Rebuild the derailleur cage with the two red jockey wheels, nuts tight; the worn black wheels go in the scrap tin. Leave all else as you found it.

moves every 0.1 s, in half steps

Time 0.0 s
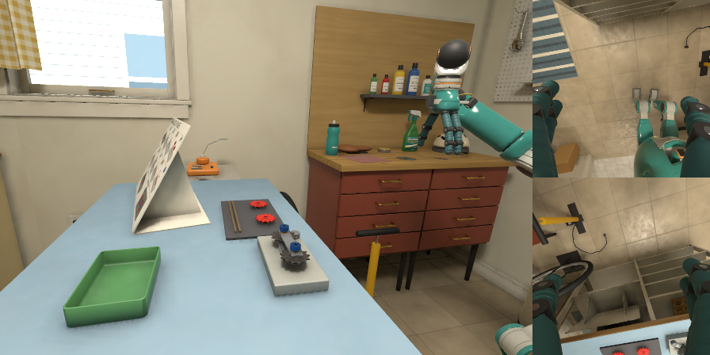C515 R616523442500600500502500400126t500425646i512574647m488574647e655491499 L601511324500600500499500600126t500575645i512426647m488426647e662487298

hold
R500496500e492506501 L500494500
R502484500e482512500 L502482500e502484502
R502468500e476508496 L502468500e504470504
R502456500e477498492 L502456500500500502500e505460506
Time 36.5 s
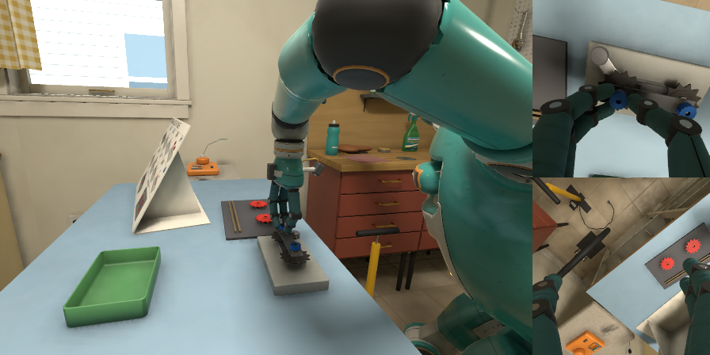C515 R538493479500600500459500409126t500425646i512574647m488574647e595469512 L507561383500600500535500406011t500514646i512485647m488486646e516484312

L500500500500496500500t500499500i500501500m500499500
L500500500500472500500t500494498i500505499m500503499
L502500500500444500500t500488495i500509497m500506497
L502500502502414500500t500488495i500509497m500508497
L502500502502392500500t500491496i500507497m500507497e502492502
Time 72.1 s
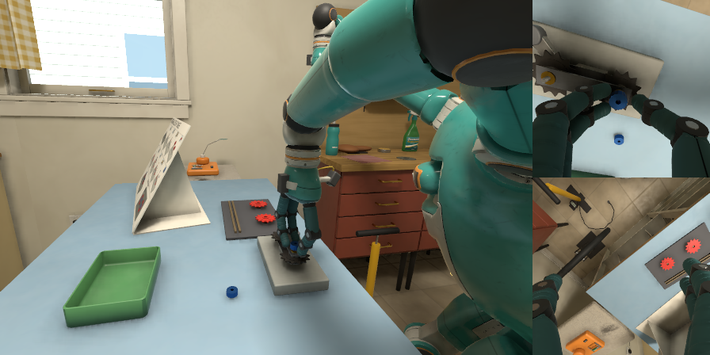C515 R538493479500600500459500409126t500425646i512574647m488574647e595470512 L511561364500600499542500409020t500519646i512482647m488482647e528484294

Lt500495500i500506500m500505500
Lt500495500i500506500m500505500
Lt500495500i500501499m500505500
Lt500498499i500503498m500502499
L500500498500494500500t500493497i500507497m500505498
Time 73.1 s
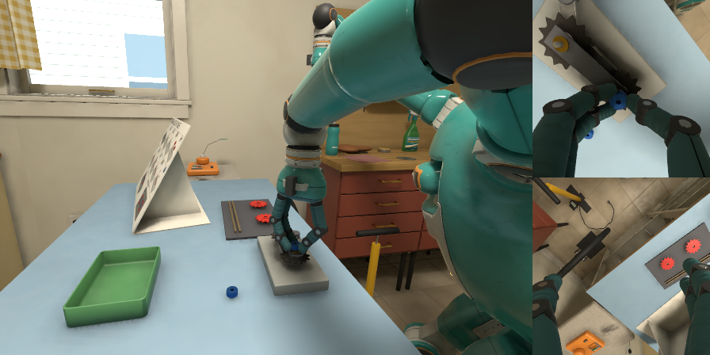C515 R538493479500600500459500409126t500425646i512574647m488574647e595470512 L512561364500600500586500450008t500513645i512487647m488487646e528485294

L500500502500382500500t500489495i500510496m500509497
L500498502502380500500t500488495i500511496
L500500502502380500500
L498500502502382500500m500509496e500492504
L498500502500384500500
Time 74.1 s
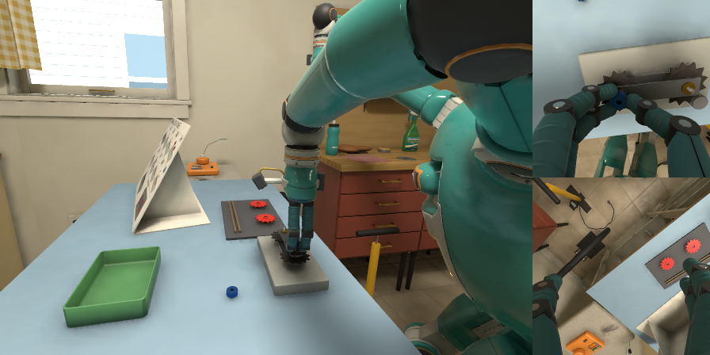C515 R538493479500600500459500409126t500425646i512574647m488574647e595470512 L511561365500600500486500599008t500513645i512488647m488488646e528483295

L496500498502380500500
L498500498502382500500
L498500498500382500500e500496502
L498500498500382500500
L498498496502382500500
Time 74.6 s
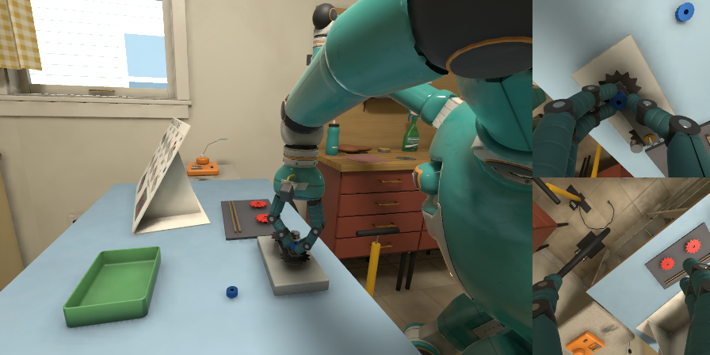C515 R538494479500600500459500409126t500425646i512574647m488574647e595470512 L510561365500600500409500541008t500513645i512488647m488488646e528483295

L500500496502380500500e504496498
L500500496500382500500
L500498496500382500500
L500500496502382500500
L502500498502382500500e502496502
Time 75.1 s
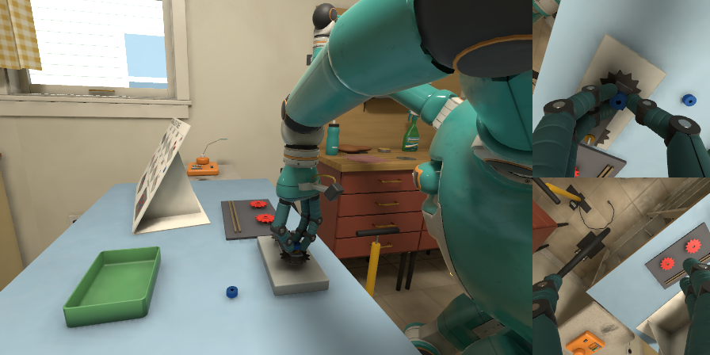C515 R538493479500600500459500409126t500425646i512574647m488574647e595470512 L510561364500600500423500436008t500513645i512488647m488488646e528483294

L502500498500390500500
L500500498500432500500
L500500498
L500500498500496500500
hold
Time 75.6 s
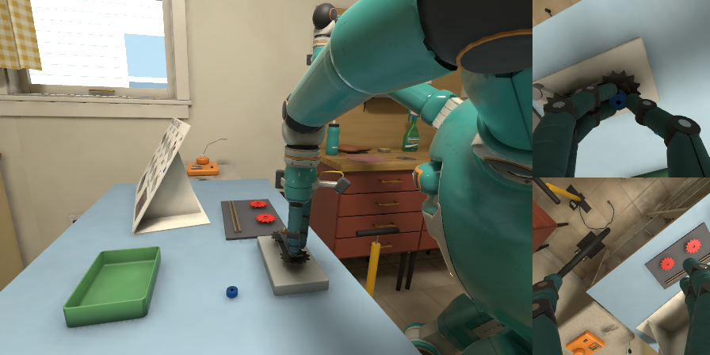C515 R538493479500600500459500409126t500425646i512574647m488574647e595470512 L511561364500600500478500402008t500513645i512488647m488488646e529483294

hold
Lt500490496i500508497m500507498
L500500500500506500500t500497499i500503499m500502499
L498500500500528500500t500501500i500499500m500499500
L498500500500556500500t500502500i500498500m500498500
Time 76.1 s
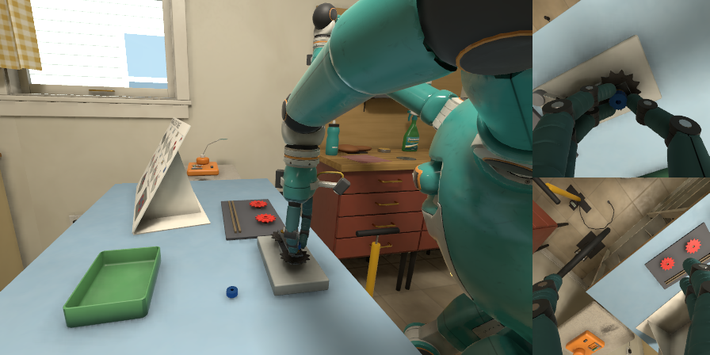C515 R538493479500600500459500409126t500425646i512574647m488574647e595470512 L511561364500600500464500407011t500514646i512486647m488487646e529483294

L498500500500586500500t500503500i500497500m500497500
L498500500498608500500t500504500i500497500m500496500e500496500
L500500502498618500500t500505500i500497499m500495500
L500500504498620500500m500495500
L500500502500620500500t500502500m500498500
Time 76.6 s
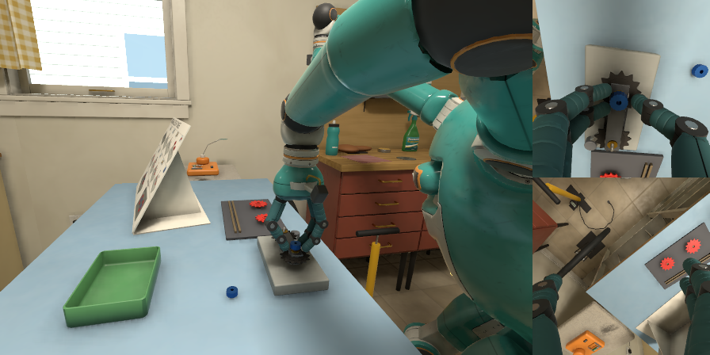C515 R538493479500600500459500409126t500425646i512574647m488574647e595470512 L510561364500600500401500484022t500520646i512481647m488480647e528483295

L498500502500618500500
L500500504500616500500m500501500e498496504
L502500504498616500500
L502498502498620502500
L502500500500620500500
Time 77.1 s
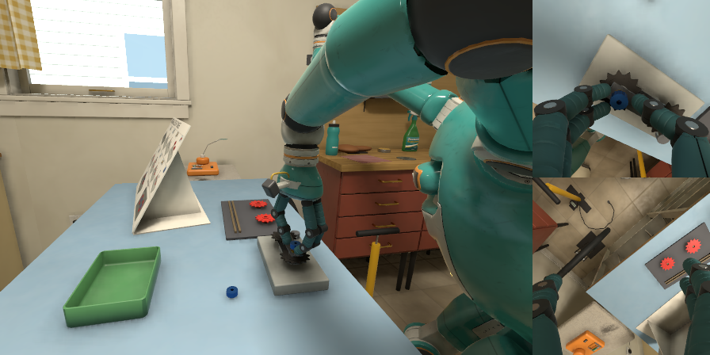C515 R538493479500600500459500409126t500425646i512574647m488574647e595470512 L511561365500600500442500582022t500520646i512481646m488481647e528483295

L502500502500618500500e500498502
L502502502500616500500
L502500500500620500500
L504500498498620500500
L504500498498618500500
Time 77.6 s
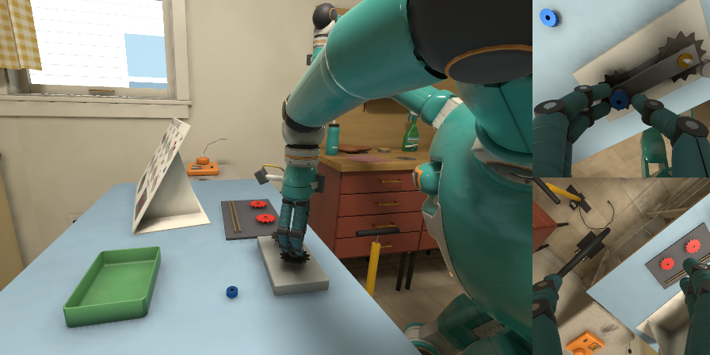C515 R538493479500600500459500409126t500425646i512574647m488574647e595470512 L511561365501600500538500593022t500520646i512481646m488481647e528484295

L502500498500618500500e502496500
L502500498500618500500
L502500498500612500500
L500502498500570500500
L500500500500524500500
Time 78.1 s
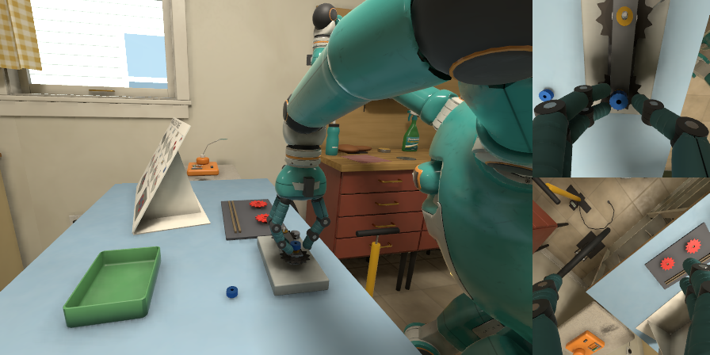C515 R538494479500600500459500409126t500425646i512574647m488574647e595470512 L512561364500600500598500521022t500520646i512481646m488481647e528484294

hold
hold
Lt500495500i500504500m500504500
Lt500494500i500505500m500505500
Lt500494500m500505500
Lt500494500i500505500m500505500
